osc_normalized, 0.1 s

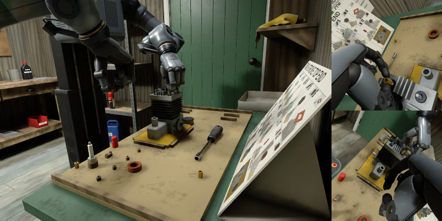R 464 -289 216, 0 0 -100, -5 100 0, 0, tips 17 34 107, 25 58 109, 6 44 75, -13 40 67. L 483 -53 177, -1 0 -100, -82 57 1, 2, tips 17 -33 107, 25 -60 109, 6 -44 66, -13 -41 59. Base. Camera 848 -650 301, -53 81 -26, 84 54 -5

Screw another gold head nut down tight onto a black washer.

[0.000, 0.000, 0.000, 0.000, 0.000, 0.000, 1.00, 0.000, 0.000, 0.000, 0.000, 0.000, 0.000, 0.000, 0.000, 0.000, 0.000, 0.000, 0.000, 0.000, 0.000, 0.000, -0.002, -0.002, 0.353, 1.00, 0.000, 0.000, 0.000, 0.000, 0.000, 0.000, 0.000, 0.000, 0.000, 0.000, 0.000, 0.000, 0.000, 0.000, 0.000]
